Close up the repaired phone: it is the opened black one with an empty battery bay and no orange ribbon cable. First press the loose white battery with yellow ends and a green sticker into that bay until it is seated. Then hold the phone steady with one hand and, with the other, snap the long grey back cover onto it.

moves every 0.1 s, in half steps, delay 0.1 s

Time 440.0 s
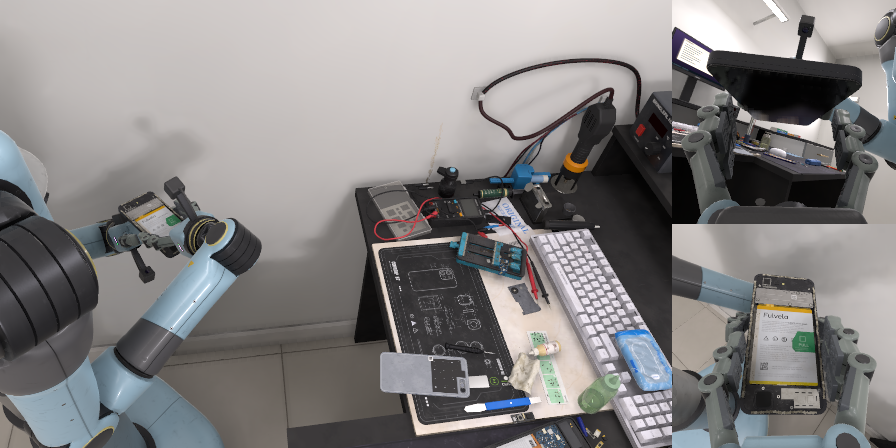C550 R434691403435550557564497576070e421689314 L430696405566435463437478426081e348690376

hold
hold
hold
hold
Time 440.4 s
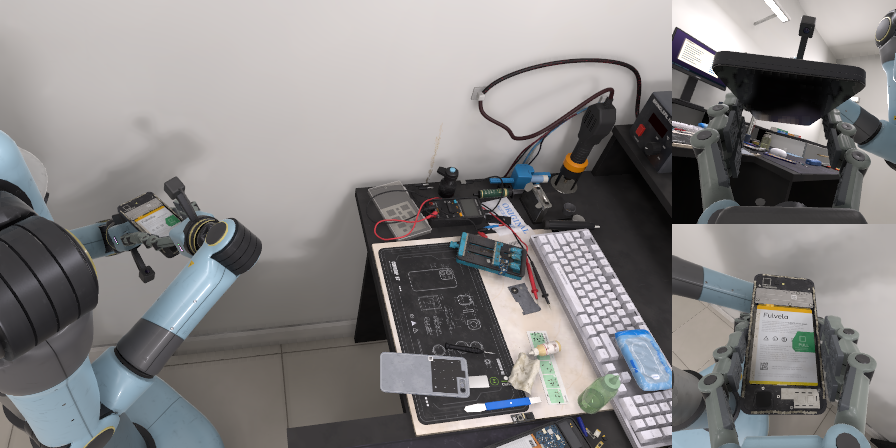C550 R434691403434549557564497577070e422689314 L430696406567435463437477426071e348690376

hold
hold
hold
R500500502500500498518
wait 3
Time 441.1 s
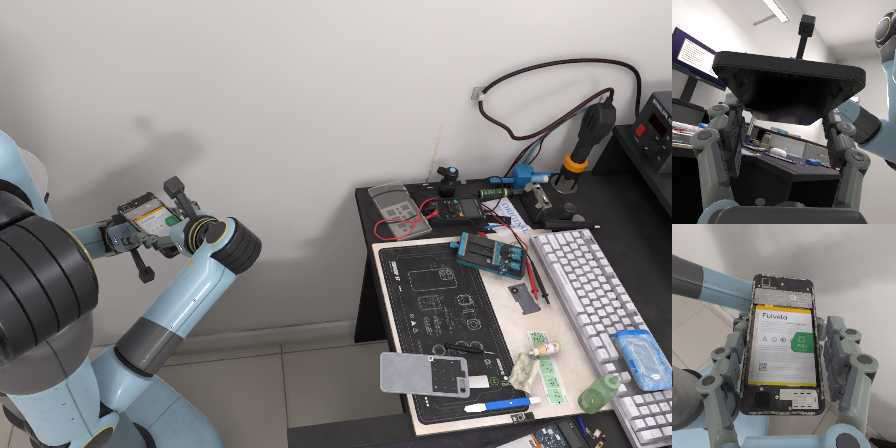C550 R434691404434550557564497577078e421689315 L430696406567435463437478426071e348690376

hold
hold
R514484490502500502500
R539458474505500507500
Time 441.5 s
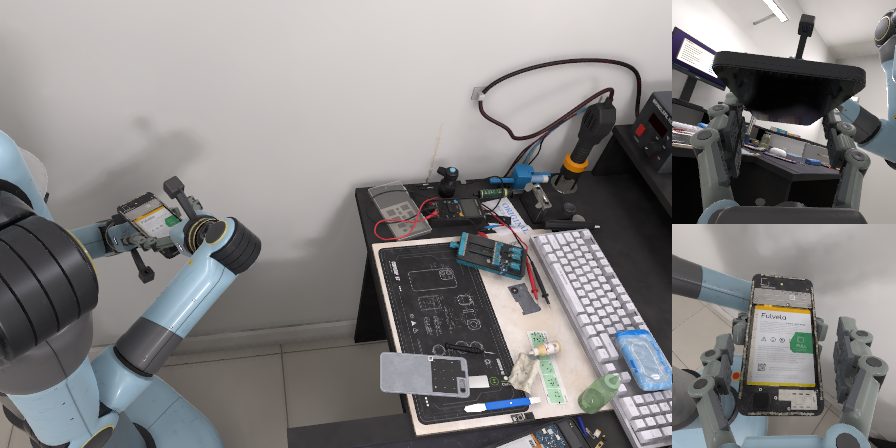C550 R434690403434550557564497577088e421689315 L430696405566435463437478426071e348690376

R549450471515502519503
R539458482532506538503
R538468492539516551500
R552472492536530556500
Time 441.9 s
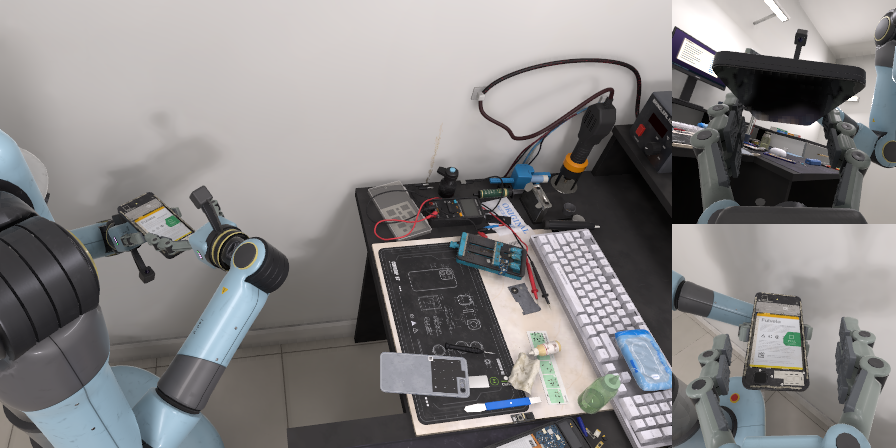C550 R443681399429527565567497575091e441689299 L430696405567435463437478426071e348690376

R569482489528542553500
R581498485519552548500
R588510484510562538500
R590518484502570529500
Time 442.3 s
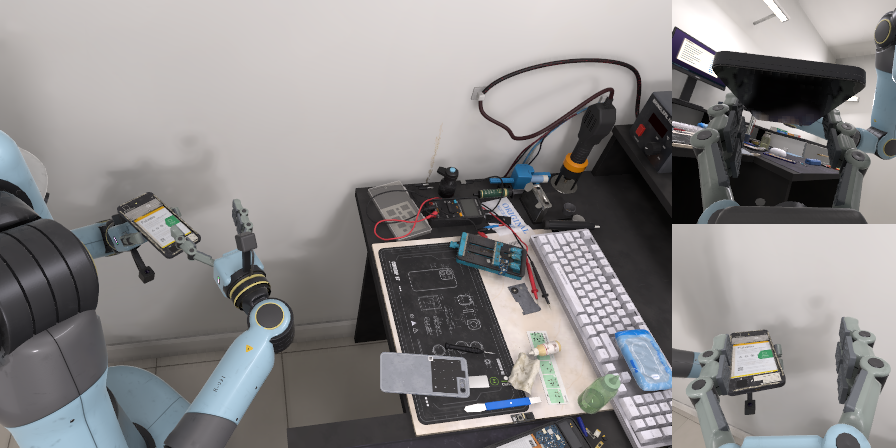C550 R458678396450491586585512551091e448682279 L430696405566435463437478426071e348690376

R590524482495572517500
R590530480488572510500
R591532476483574505500
R590532466479574503500
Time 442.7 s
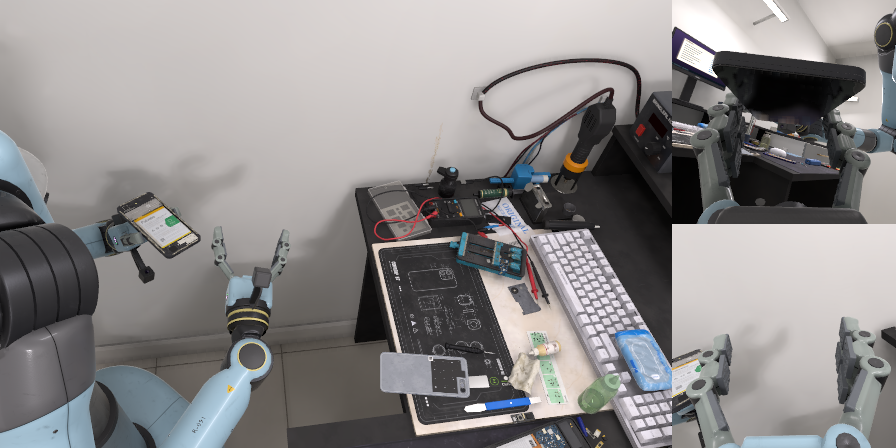C550 R477683392499492600597524503091e442676266 L430696405566435463437478426071e348690376

R592532458478572500500
R594530454477572502500
R597528449479572505500
R596528442477572506500
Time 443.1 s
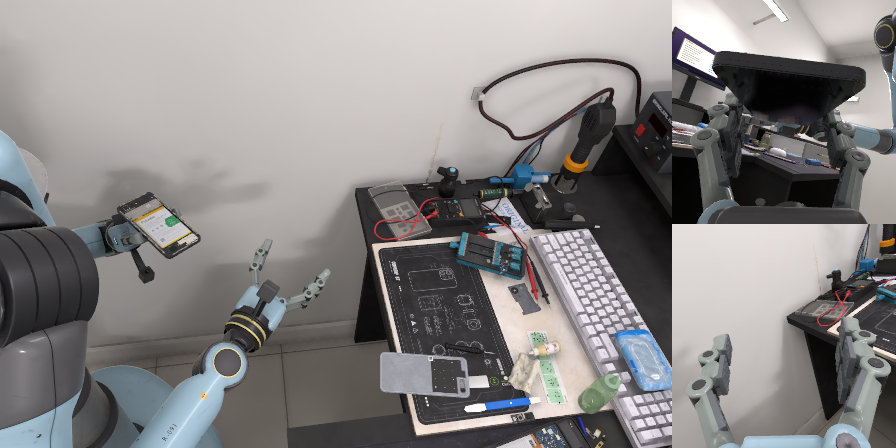C550 R497690384549507587584522451091e432674263 L430696405567435463437478426071e348690376

R595528436474572508500
R592528432474570512500
R588530429473568518500
R588534431474566526500
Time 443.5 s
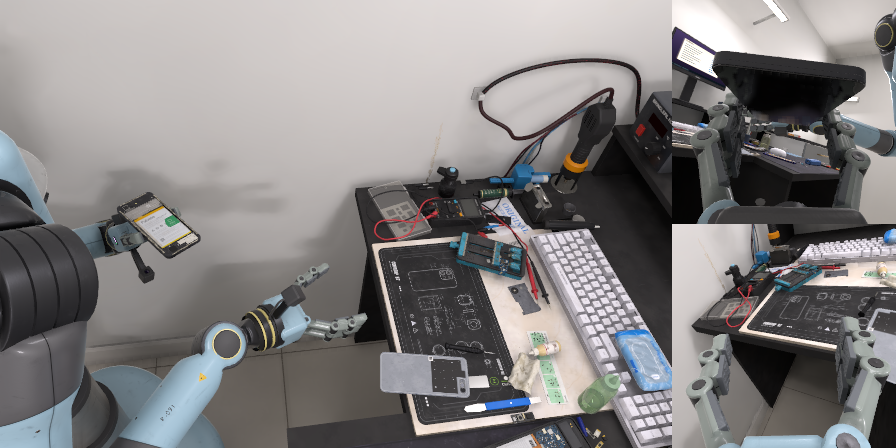C550 R517696370583525551549515414091e429678271 L430696405567435463437478426071e348690376

R585536437470560536500
R576538443467552543500
R563536449468544546500
R548528455471536542500
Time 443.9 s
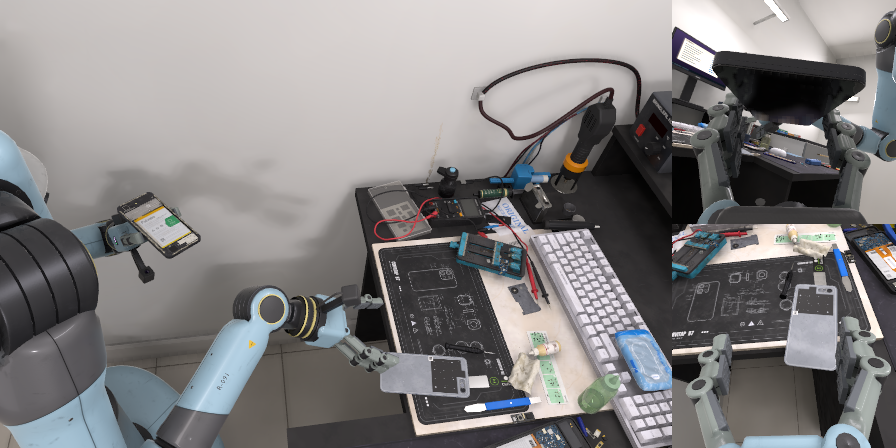C550 R534703357584554508508502400091e446683281 L430696405567435463437478426071e348690376

R532530467477524531500
R515542482487512516500
R503540492495506505500
R498520498498502502500
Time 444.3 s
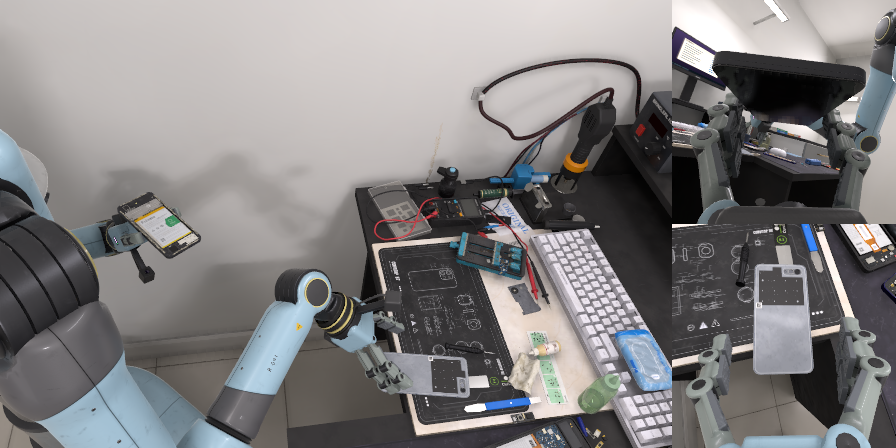C550 R540711351572569488494489401091e461683288 L430696405567435463437478426071e348690376

R498504500
hold
hold
R500512500500500500496
R500524500500500500495
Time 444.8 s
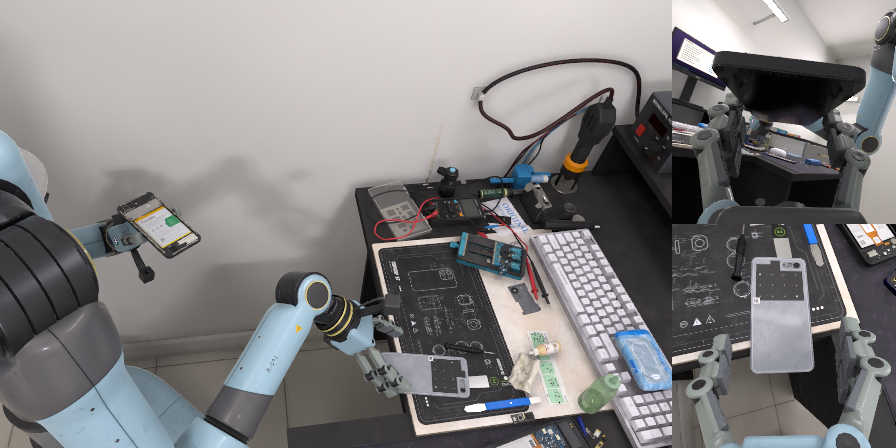C550 R540713351572569488494488401091e459684289 L430696405566435463437478426071e348690376

R498528500
R498526500
R498522500
R500516500
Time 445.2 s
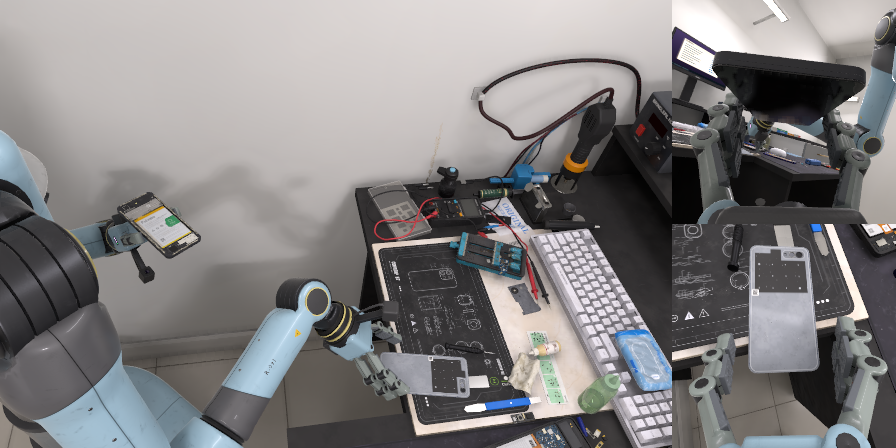C550 R540718351572569487494488401086e457685290 L430696405566435463437478426071e348690376

R500510500
hold
hold
R498498500500498502480
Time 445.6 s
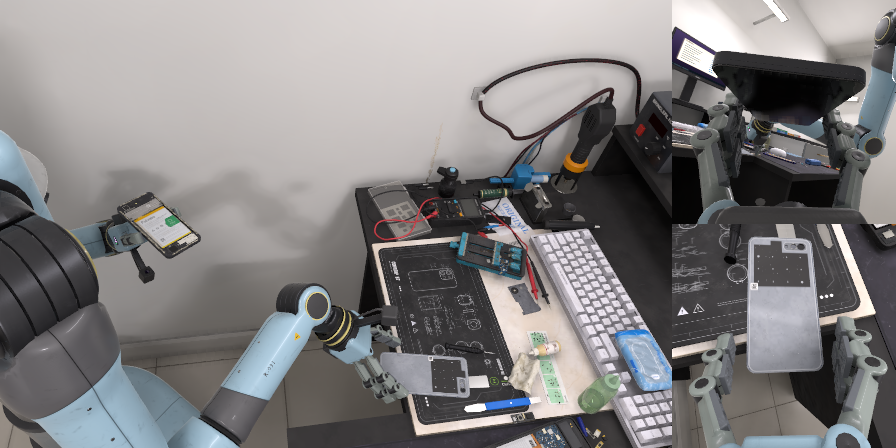C550 R540721351572569488494488401086e456685290 L430696405566435463437478426071e348690376

hold
R500500500500500500500
hold
hold
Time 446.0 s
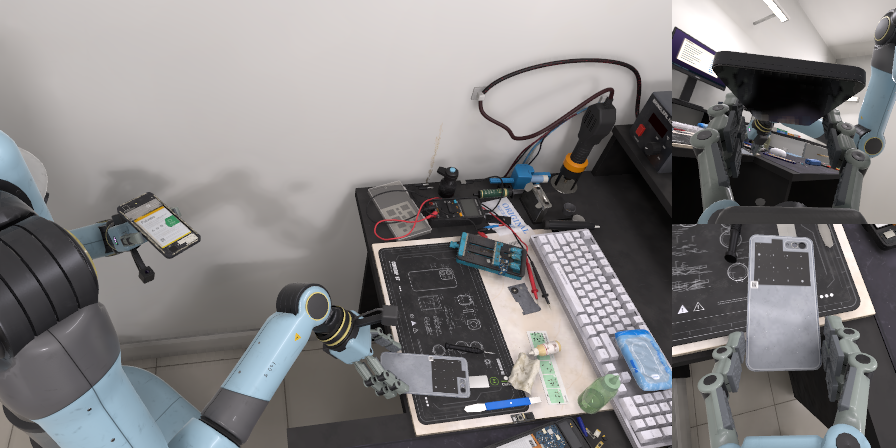C550 R540721351571569488495488401070e456685290 L430696405566435463437478426071e348690376

hold
R500498500500500500494
hold
R500496500
R500484500
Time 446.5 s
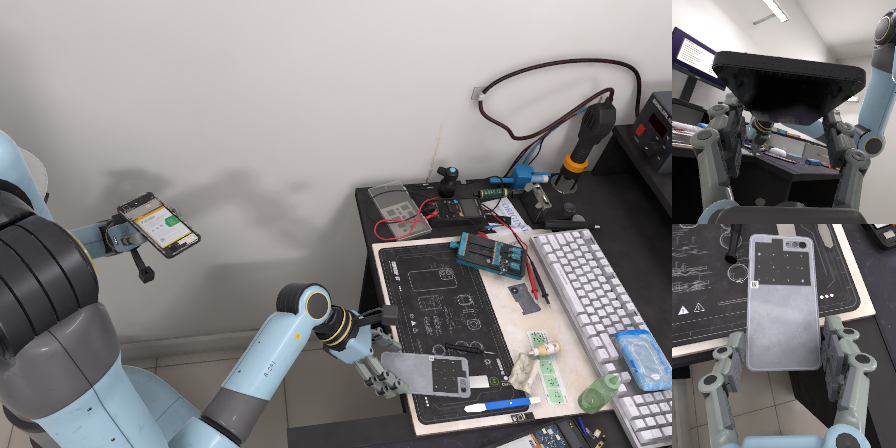C550 R540721351571569488495488401070e456685290 L430696405566435463437478426071e348690376

R500470500
R500464500
R500468500
R500482498
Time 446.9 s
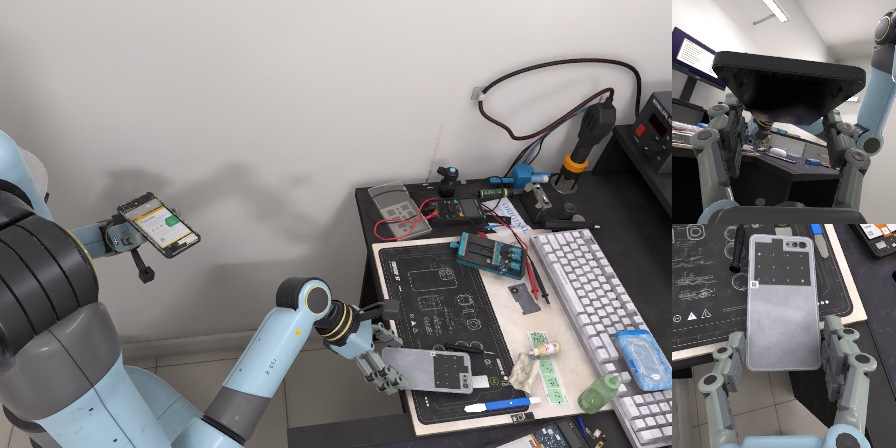C550 R540717351571569488495488401070e458684289 L430696405566435463437478426071e348690376

hold
R500498500
hold
hold
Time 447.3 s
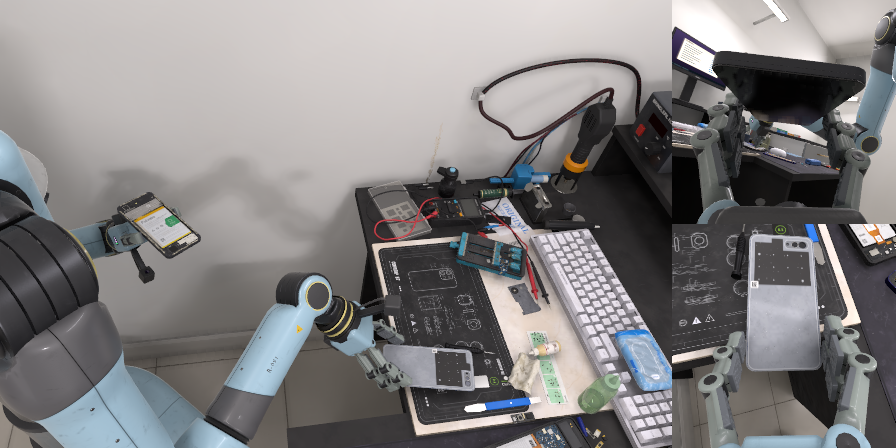C550 R540713351571569488495488401070e459684289 L430696405566435463437478426071e348690376

hold
R495468507507500509500
R483438516515498521500
R461430528522496538500
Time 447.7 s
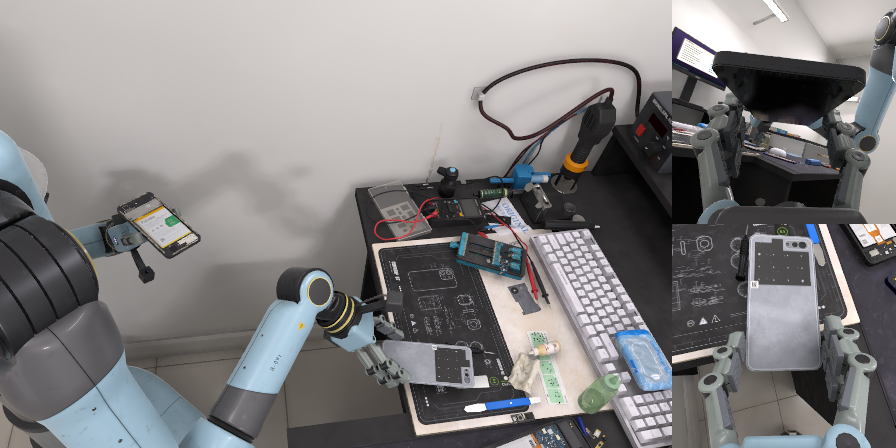C550 R539709352568572490495491400070e461683288 L430696405566435463437478426071e348690376

R439438537524492552500
R427440539521488562500
R421440536516488567500
R420446530511490569500
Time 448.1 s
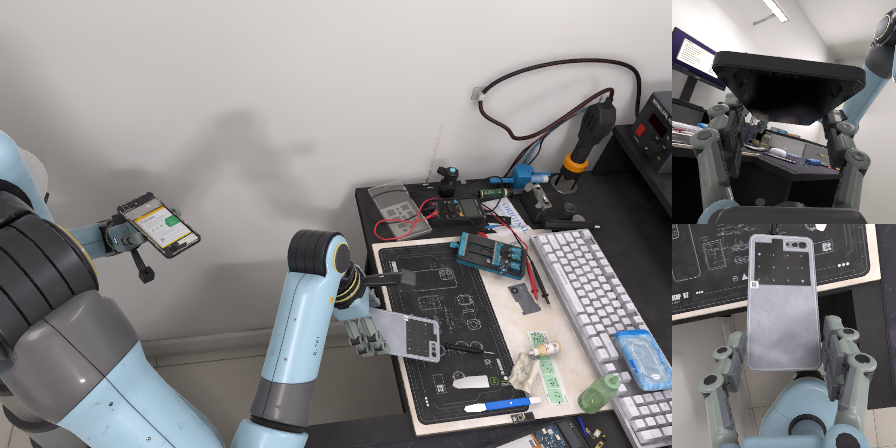C550 R528697359543590505501505400070e482672283 L430696405566435463437478426071e348690376

R421454526509492568500
R424460522509494568500
R428460519509496570500
R432460518509498570500
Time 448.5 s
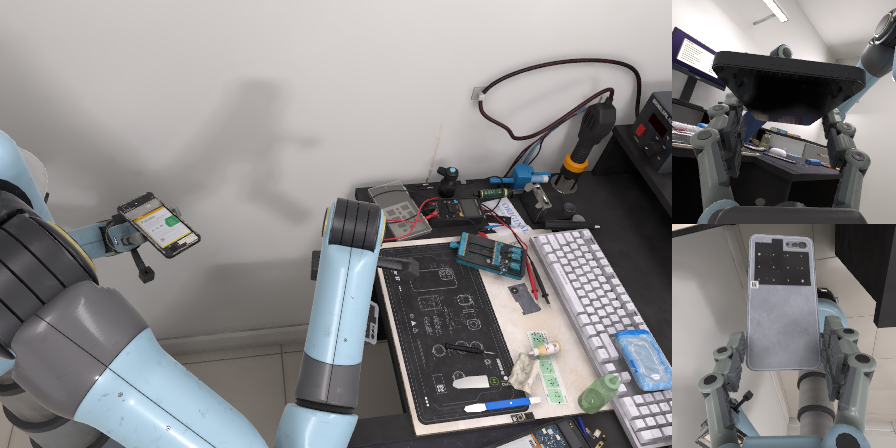C550 R509687365489598514501515401070e496660284 L430696405566435463437478426071e348690376

R437462516509498568500
R439470515509500568500
R441476515509500568500
R447476514509502568500
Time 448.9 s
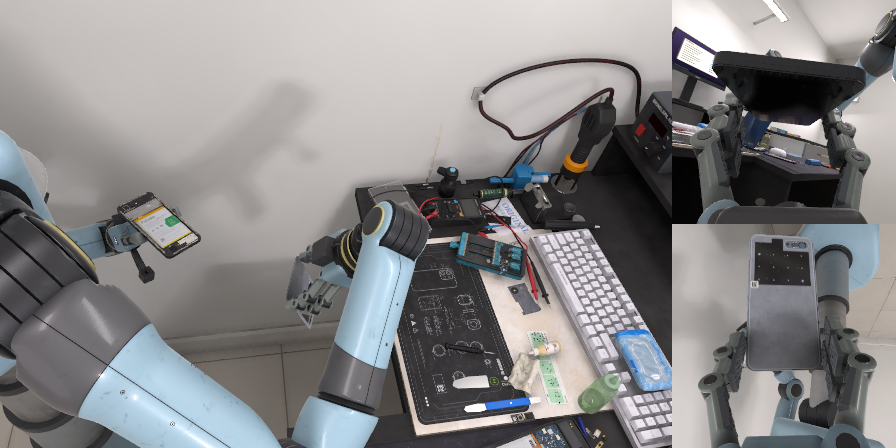C550 R496680368443580520493520402070e499658286 L430696405567435463437478426071e348690376

R451474513512502567500
R453478513514502567500
R455484513514504565500
R457488513514504565500
